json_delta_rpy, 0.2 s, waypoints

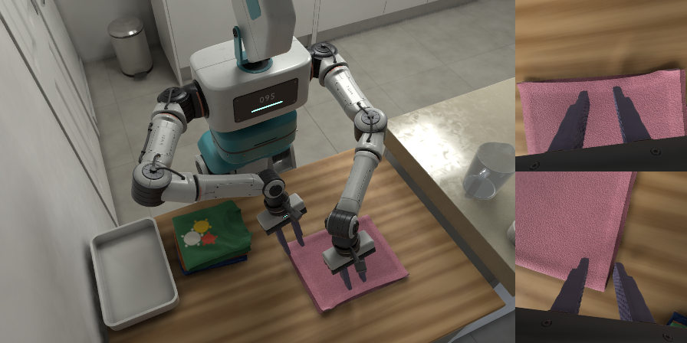R 452 -62 865, 28 16 -95, 7 -99 -15, 37. L 622 42 859, 22 18 -96, 0 -98 -18, 36. Base. Camera 951 -394 1952, -57 26 -78, 43 90 -2

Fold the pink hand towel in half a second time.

{"right": {"position": {"x": -11.2, "y": 0.0, "z": -1.1}, "rotation": {"roll": 1.5, "pitch": 0.1, "yaw": -5.5}}, "left": {"position": {"x": 1.1, "y": -11.1, "z": 0.0}, "rotation": {"roll": -0.5, "pitch": -0.5, "yaw": 4.5}}, "base": {"forward": -0.1, "left": 0.0, "turn_left": 0.0}}
